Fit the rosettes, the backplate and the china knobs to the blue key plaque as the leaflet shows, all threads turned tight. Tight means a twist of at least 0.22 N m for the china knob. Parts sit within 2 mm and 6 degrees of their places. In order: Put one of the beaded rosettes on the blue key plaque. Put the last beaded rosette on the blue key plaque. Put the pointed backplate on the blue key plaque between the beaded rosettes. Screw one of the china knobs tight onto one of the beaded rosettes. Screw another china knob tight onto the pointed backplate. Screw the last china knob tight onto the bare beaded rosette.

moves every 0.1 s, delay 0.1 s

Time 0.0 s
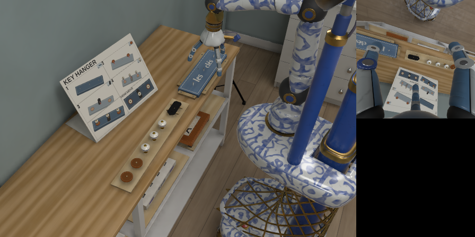C546 R529737558501600500437501423142t500418647i571541647m429541647e601658524

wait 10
B503501504
B511502514
B522505527
B531507538
B537509545
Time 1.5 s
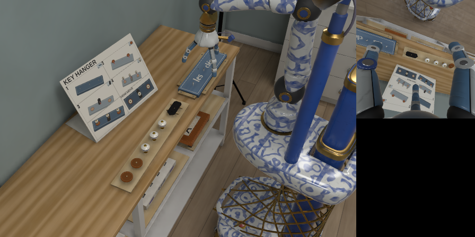C546 R521737556501600500441500419142t500418647i571541647m429541647e596658525

B539510548
B537509546
B531507539
B522505528
B511503514
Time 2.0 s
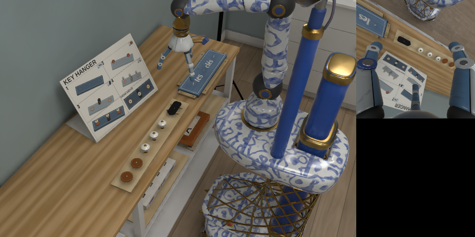C546 R498737548501600500454501411142t500418647i571541647m429541647e577658530

hold
hold
hold
hold
hold
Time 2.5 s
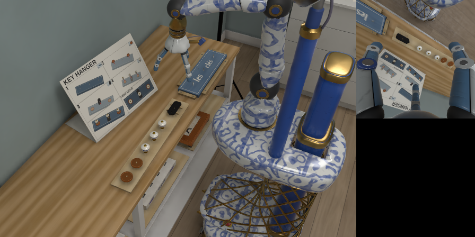C546 R496737547501600500456501410142t500418647i571541647m429541647e574658530

R496501494500502500500t500502500i499499500m501499500
R491503485500503501500t500507500i494497500m506497500
R483505473500505501500t500512500i490494500m510494500
R477507464499507500500t500511500i490495500m510495500
R471511454499507500500t500508499i491495499m509495499
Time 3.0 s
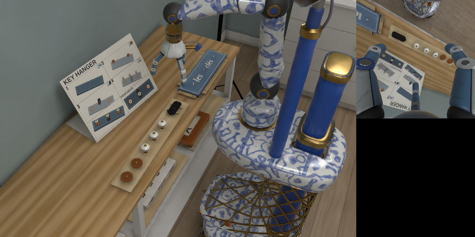C546 R492738539500600501450500413128t500428647i563536647m437536647e572658530

R467514448500507500500t500506500i491495500m509495500
R465516445500507501500t500505500i491494500m509494500
R465518445499508501500t500506500i490494500m510494500
R466520446499508501500t500507500i490494500m510494500
R466523446499507501500t500508500i490494500m510494500
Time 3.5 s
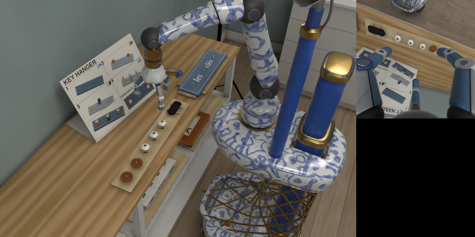C546 R475746511501600501439501421100t500438647i548528647m452528647e553662529

R466527447499507501500t500508500i490494498m510494498
R467530449499507501500t500508500i490494494m510494494
R469535452500507501500t500508500i490494490m510494490
R472541455500508501500t500508500i495497494m505497494
R475548461499508501500t500511495i497499496m503499496
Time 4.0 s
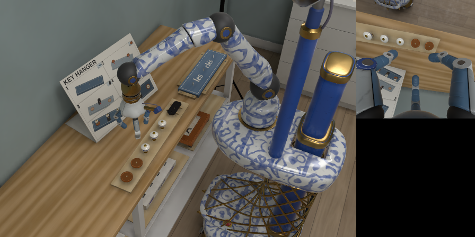C546 R458762485501600501429502430066t500451647i532518639m468518639e530674519

R479552468499507501500t500512490
R485553478499507502500t500507497i495497497m505497497
R490551487500507502500t500508502i488493495m512493495
R495539495500506502500t500500499i501500500m499500500
R498526499499504501500t500503496i500500501m500500501
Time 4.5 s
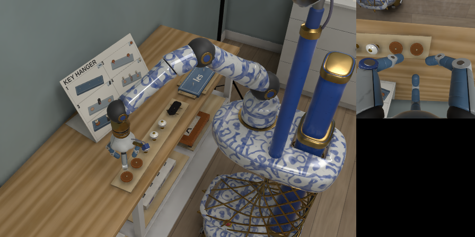C546 R450788472501600501420501440044t500465643i524514635m476514634e515691509

R500514501499502501500t500499494i507504502m493504502
R500507501t500499497
R500504501
R500502500500500500500
hold
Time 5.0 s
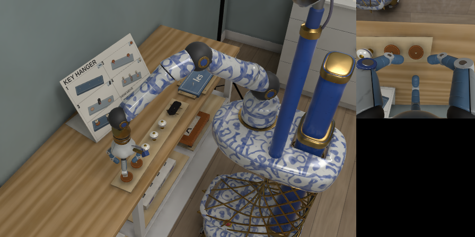C546 R450794472500600500419500442055t500464637i531518636m469518636e513694508

R500500500
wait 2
R500506500
R500513500
R499520500
R499522500
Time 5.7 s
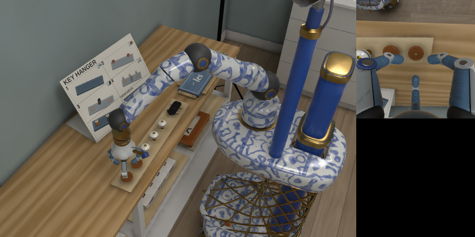C546 R450797472500600500419500442055t500464637i531518636m469518636e512695507

R500523500
R500522500
R500519500
R500515500
R500511501
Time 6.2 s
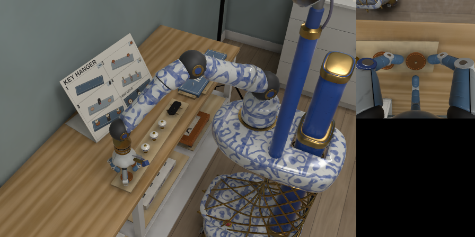C546 R450809471500600500419500442055t500464637i531518636m469518636e508701506

R500507501
hold
R500501500
hold
hold
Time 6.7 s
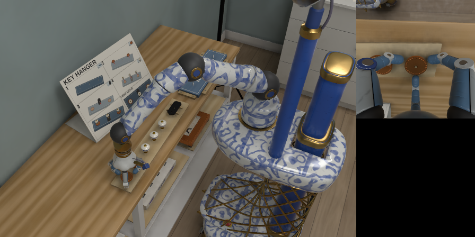C546 R450812471500600500419500442055t500464637i531518636m469518636e508703505

hold
Rt500507496i495497496m505497496
Rt500513496i490494496m510494496
Rt500501499i499500500m501499500
Rt500500499i498499500m502499500
Rt500503497i493496497m506496497
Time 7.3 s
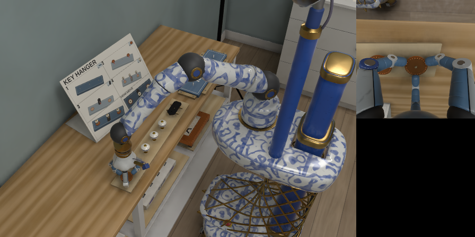C546 R450812471500600500419500442045t500470634i527515635m474515634e508703505

Rt500507496i489494495m511494495
hold
Rt500506497i493496495m507497495
Rm507497495
Rt500507497i493495495m508496495
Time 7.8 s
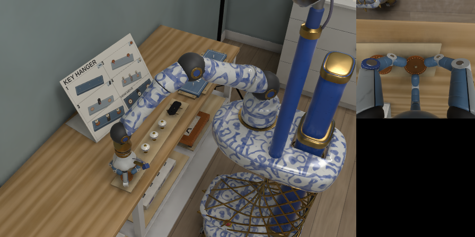C546 R450812471500600500419500442040t500472632i524514633m476513633e508703505

Rt500506497i494495496m507497496
Rt500507497i493495496m508496496
Ri492494495m509495495
R500496500t500508496i491493494m510495494
R500489500
R501478503
R504467508
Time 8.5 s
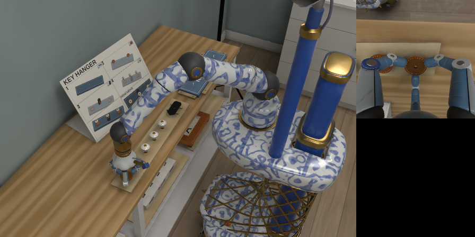C546 R450810471500600500419500442040t500472632i524514632m476513632e508702506

R510466519
R517473532
R523484546500501500500
R527493555
R530498560
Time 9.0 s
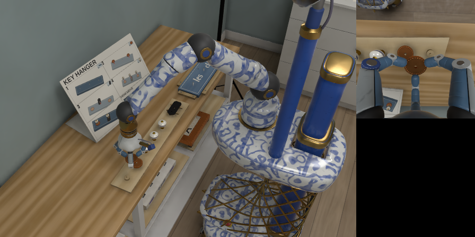C546 R456797484499600500418499442040t500472632i524514632m476513632e516687514

R531499562
R531500562
R531500561501501499500
R530500561
R530500561
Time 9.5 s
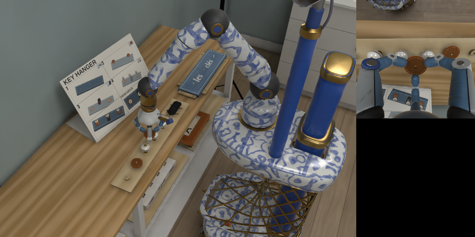C546 R471796516499600500418499443040t500472632i524514632m476513632e527675530

R531500562
R531500562
R531499561t500509496i492492495m510495495
R530500561
R530500561501501499500
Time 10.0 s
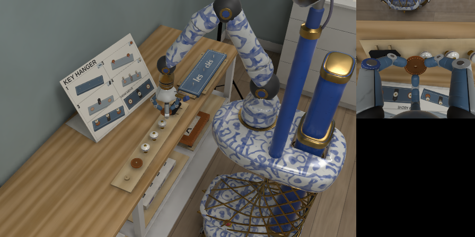C546 R487796548499600499418499443040t500472632i524514632m476513632e538670544

R530500561
R531499561
R531499561
R531500561
R531500561e511505522
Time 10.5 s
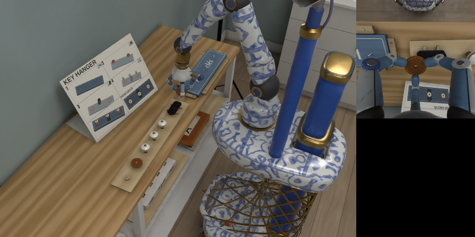C546 R503796580499600499417499444040t500472632i524514632m476513632e547669557

R529504556501501500500
R524509548
R517514534
R508517517
R502515505
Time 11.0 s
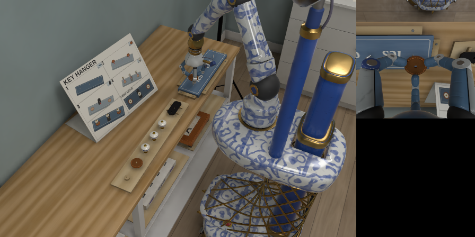C546 R515800607499600499417499444040t500472632i524514632m476513632e552674570

R500510501
R500506500
hold
R500501500
R500500500
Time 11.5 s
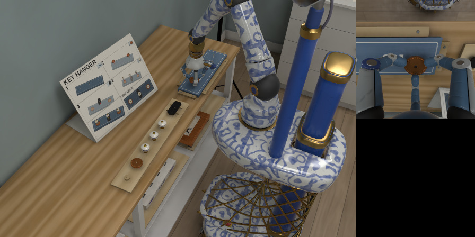C546 R516805608499600500417499444040t500472632i524514632m476513632e550676573

hold
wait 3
R498500499
R496501498
R497503498
R499503499
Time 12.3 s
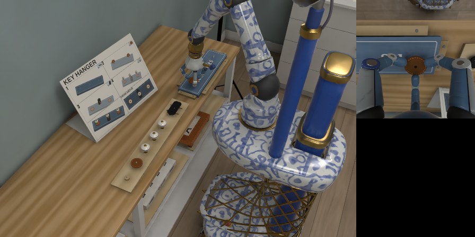C546 R515805608499600500417499444040t500472632i524514632m476513632e549677573

R500504500
R500505500t500509495i492491495m510496496
R500506500
R501506500
R500505500
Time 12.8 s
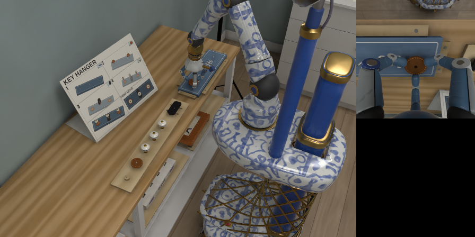C546 R515808607499600500417499444040t500472632i525513633m476514633e548678574

R500505500
R500505500
R500506500
R500506500
R500505500t500509495i490493495m509495495
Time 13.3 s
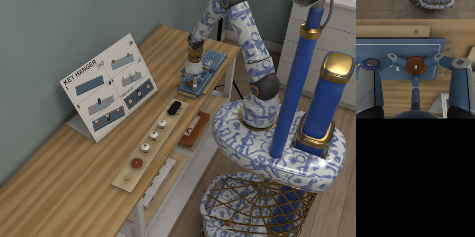C546 R515811608499600500417499444040t500472632i525513633m476514633e547680576

hold
R500500500
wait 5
Rt500507496i493495496m507496496
Rt500502499i497498499m503499499
Rt500499500i501500500m499500500
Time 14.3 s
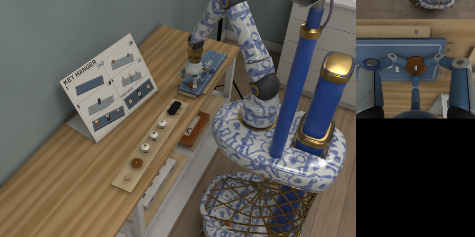C546 R515811607499600500417499444040t500472632i525513632m476514633e546680576

Rt500498500i501501500m499501500
Rt500498500i502501500m498501500
Rt500497500i503502500m497502500
R500499500t500497501i503502501m497502501
hold
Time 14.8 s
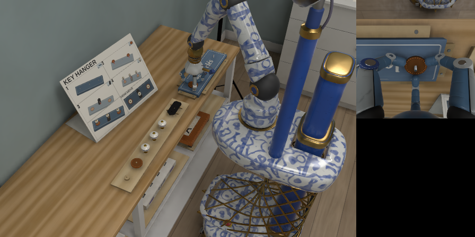C546 R515811608499600500417499444045t500469632i527514632m474515633e546680576

Rm499501500
Ri500501500
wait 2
R500493500500500499500t500499501i500501501m499500501
R499484499
R498473495500500499500
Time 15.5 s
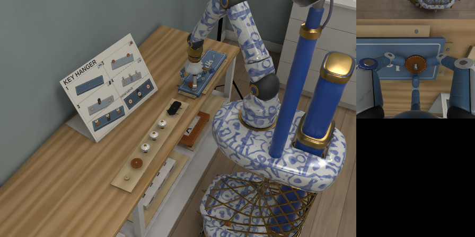C546 R515809608500600500417500444049t500467633i528516634m472516633e546680575

R495466490
R489469478
R482477466
R476487454
R473495446499499500500
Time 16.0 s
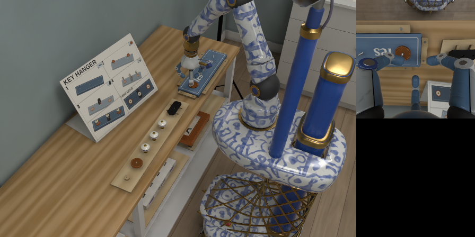C546 R509795596500600501417501444050t500467634i528517634m471516634e550671564

R471499441
R471500441
R471500441
R471501441
R471500441
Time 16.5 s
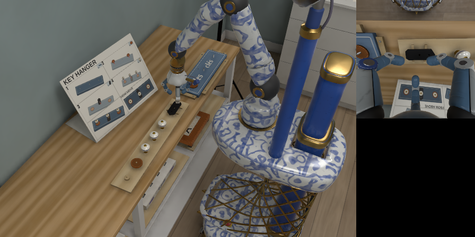C546 R495795566501600501417501444050t500467634i528517634m471516634e544669551

R471500441
R471500441
R471500442
R471500442499499501500
R471500441
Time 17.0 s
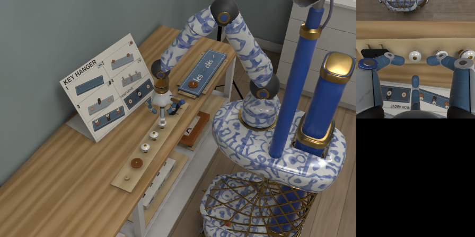C546 R480795535501600501417501444050t500467634i528517634m471516634e535671539

R471500441
R472500442
R472500442
R472502443499499500500
R475506449
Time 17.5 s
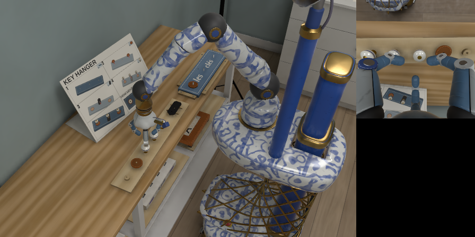C546 R466795504501600501418501443050t500467634i528517634m471516634e524678526

R480510459
R488513475
R495514489
R498511498
R500507500
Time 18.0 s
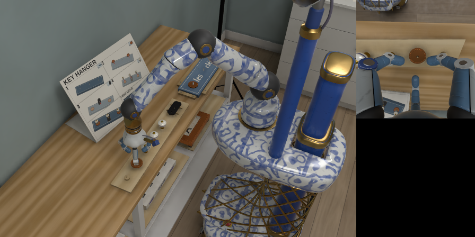C546 R458801489501600500418501443050t500467634i528517634m471516634e516687516

R500504500
hold
R500501501
hold
hold
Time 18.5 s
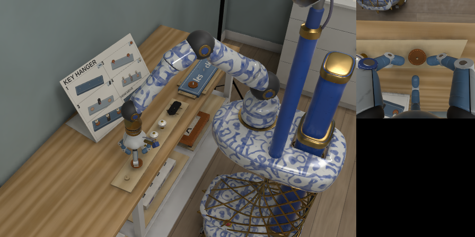C546 R458803489501600500418501443050t500467634i528517634m471516634e515688516

hold
R500507498500500501500t500498503i503501503m498501503
R499514497
R499518498t500499502
R499517500
R500514500
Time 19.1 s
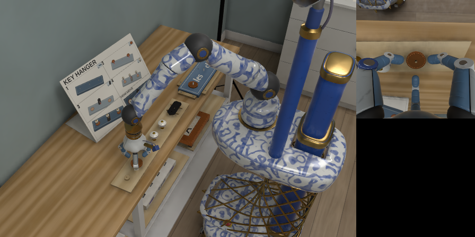C546 R458808488500600500418500443055t500465636i531518637m469517637e513691515

R500508500
R501504500
R500502500
R500501500
hold
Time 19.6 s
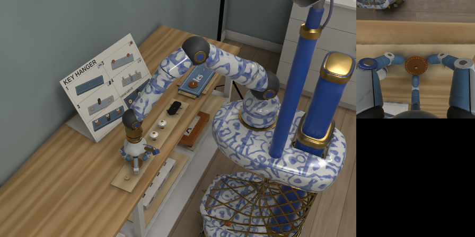C546 R458812488500600500418500443055t500465636i531518637m469517637e511693514

hold
Rt500502499i497498497m503499497
R499500500t500509496i492496496m507496496
Rt500511496i489494496m510494496
Rt500499499i499500500m501500500
Rt500500499i496497499m504498499
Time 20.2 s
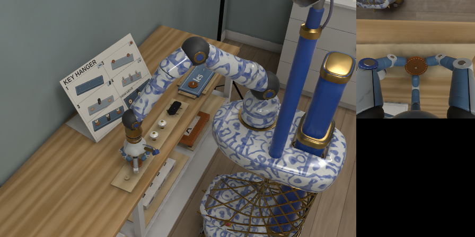C546 R458812488500600500418500443043t500472634i526515634m474515634e511694514

Rt500504497i491495496m509495496
R500500500t500507497i489494495m511494495
Ri489494492m511494493
Rt500505497i493497495m507497495
R500495500t500506497
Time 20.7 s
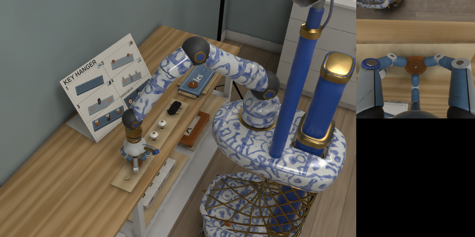C546 R458812488500600500418500443041t500471633i525514633m475513633e511693515

R500486500i492496496m508496496
R503474504t500507497m509495496
R506465510i491495495m510495495
R512467523t500508496i490494494m511494494
R518476537
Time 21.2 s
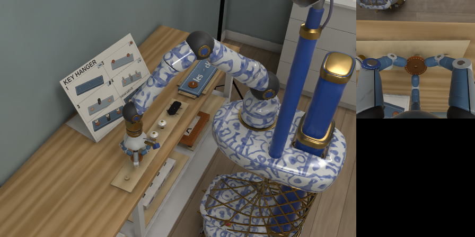C546 R459802490500600500418500443041t500472632i525514632m475514632e516687517

R524487550
R528495558
R530499561501500500500
R530499562
R531499562
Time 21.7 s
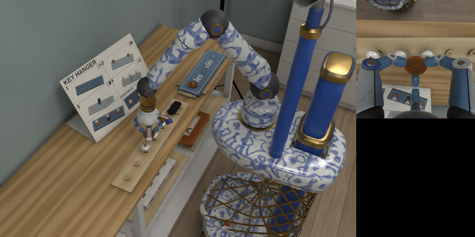C546 R471796516499600500418499442041t500472632i525514632m475514632e527675530

R531500562
R530500562501501499500
R530500561
R530500561
R531499561
